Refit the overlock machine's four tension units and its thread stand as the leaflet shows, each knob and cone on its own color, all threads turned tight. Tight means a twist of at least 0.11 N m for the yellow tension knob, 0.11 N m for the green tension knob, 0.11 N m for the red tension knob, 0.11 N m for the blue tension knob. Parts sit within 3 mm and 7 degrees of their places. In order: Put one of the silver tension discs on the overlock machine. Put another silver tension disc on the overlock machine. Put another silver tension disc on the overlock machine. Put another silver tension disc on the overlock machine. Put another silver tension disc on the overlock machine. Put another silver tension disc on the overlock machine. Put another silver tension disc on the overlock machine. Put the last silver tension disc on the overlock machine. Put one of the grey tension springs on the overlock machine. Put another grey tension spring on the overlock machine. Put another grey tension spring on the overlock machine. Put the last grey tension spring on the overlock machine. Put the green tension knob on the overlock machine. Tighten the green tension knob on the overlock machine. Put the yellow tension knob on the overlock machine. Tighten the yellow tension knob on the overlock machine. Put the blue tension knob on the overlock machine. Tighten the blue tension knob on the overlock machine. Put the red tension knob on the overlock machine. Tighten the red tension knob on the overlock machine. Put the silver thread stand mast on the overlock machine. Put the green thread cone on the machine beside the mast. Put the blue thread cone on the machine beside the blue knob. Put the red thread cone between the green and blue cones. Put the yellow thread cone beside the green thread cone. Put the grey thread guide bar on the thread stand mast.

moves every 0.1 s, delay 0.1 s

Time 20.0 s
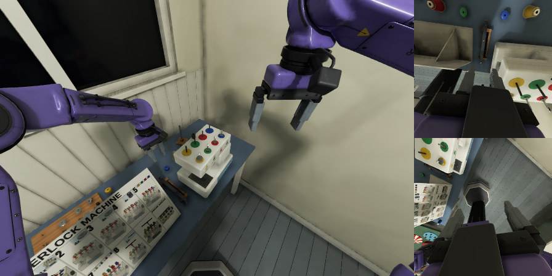C543 R542554318500600500600500503094e605527271 L443623348513599489564500577037e424526283

L433524488498494496500
L433524486499494496500
L434525485498494496500e459516492
L434525483498493496500e459518491
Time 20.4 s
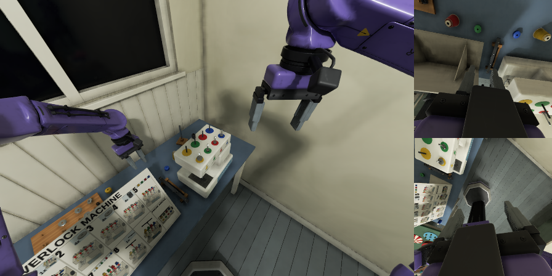C543 R542554318500600500600500503094e605527271 L421631344519597488559499581037e411530281

L435525482498494496500e460520491
L436526480498493496500e463521489
L437526477498494496500
L439526474498493495500
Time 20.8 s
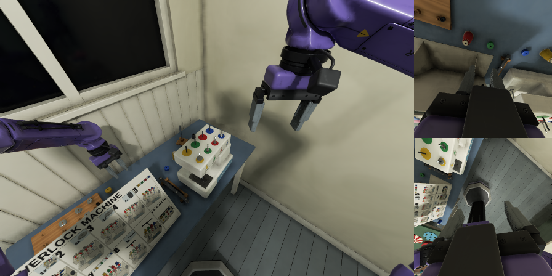C543 R542554318500600500600500503094e605527271 L399640337525596487552498585037e398537278

L440526471498494495500
L442527468497493495500
L444527464497494495500
L446527461497493495500
